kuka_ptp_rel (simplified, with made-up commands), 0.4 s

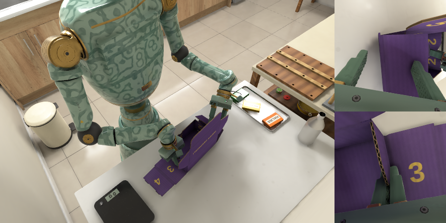R joints 23 19 -58 90 39 -90 84, 403 -97 21, 30 0 -95, -2 -100 0, 2. L joints 5 10 2 89 85 -91 8, 422 162 80, 27 -71 -65, -30 -70 65, 71. Torso joints 416. Base. Camera 768 -446 1001, -48 42 -77, 72 69 -7

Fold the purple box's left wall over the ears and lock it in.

R: GRIP(0.0)
L: PTP_REL {A1 -1.93, A2 -4.52, A3 -2.99, A4 2.96, A5 -7.77, A6 5.14, A7 -0.43}
L: GRIP(57.4)
